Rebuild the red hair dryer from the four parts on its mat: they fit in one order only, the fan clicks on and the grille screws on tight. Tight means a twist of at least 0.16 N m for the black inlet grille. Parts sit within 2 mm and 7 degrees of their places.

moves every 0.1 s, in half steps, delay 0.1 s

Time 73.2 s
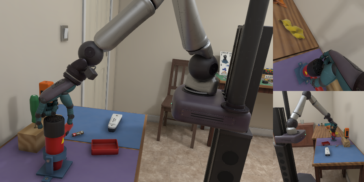C516 R445576399502600501414502449046t515505624i515589625m506543574r490540566l478539559e525463440

R498490497496378501500
R497490500496366501500
R498492501496356501500
R500494503496350501500
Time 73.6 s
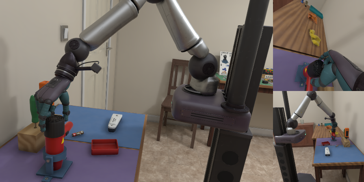C516 R444575398501600502461502408046t515505624i515589625m506543574r490540566l478539559e512469460

R501494504497348500500e414608495
R502496506499348498500
R502496506499360498500
R502498506499374498500t500502500i500497500
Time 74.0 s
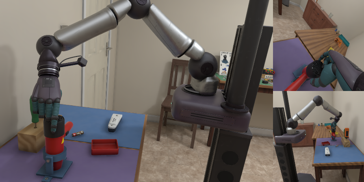C516 R444575398499600501540501408046t515505624i515589625m506543574r490540566l478539559e498484462

R502498506499406498500t500505500i500495500
R502498506502440499500i500495500
R502498503502470499500t500504500i500495500
Rt500504500i500495500
